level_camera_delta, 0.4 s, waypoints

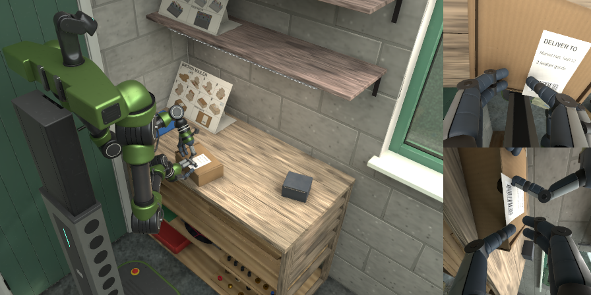R -141 1321 1493, 69 33 64, 24 -94 22, 10, tips 0 -11 143, 12 17 147, -12 16 147. L -170 1325 1594, 1 100 0, 68 -1 -73, 29, tips 0 23 145, 12 -23 146, -12 -23 146. Camera 2274, 0 62 78, 100 0 0

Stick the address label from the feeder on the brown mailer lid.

R489487501499506501537t500463506i500500500m500500500 L500504501500500501502t500502501i500500500m500500500
